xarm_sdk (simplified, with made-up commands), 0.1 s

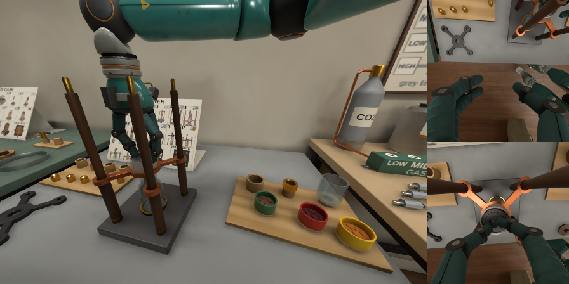R 493 -121 933, -1 1 -100, -81 -58 0, 20, tips 0 -16 147, 12 5 145, -12 38 147. L 499 99 1062, 1 1 -100, -81 -59 -1, 51, tips 0 35 146, 12 -34 147, -12 -33 147. Base. Head -41 23. Camera 178 -60 1073, 70 -60 -39, -65 -76 0
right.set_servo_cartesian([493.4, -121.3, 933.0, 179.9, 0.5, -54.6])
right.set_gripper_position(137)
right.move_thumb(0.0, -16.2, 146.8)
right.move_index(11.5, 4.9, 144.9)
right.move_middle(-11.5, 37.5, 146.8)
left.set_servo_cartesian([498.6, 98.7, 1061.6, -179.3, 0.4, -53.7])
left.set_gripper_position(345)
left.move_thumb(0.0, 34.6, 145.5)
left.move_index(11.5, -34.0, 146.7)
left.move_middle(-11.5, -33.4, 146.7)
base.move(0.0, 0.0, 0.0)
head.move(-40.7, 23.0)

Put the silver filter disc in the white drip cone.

right.set_servo_cartesian([494.1, -120.5, 927.0, 179.9, 0.5, -54.6])
right.set_gripper_position(33)
right.move_thumb(0.0, -11.5, 145.6)
right.move_index(11.5, -5.5, 139.8)
right.move_middle(-11.5, 38.2, 146.9)
left.set_gripper_position(349)
left.move_thumb(0.0, 34.7, 145.6)
left.move_index(11.5, -33.4, 146.7)
left.move_middle(-11.5, -33.6, 146.7)
base.move(0.1, 0.1, 0.0)
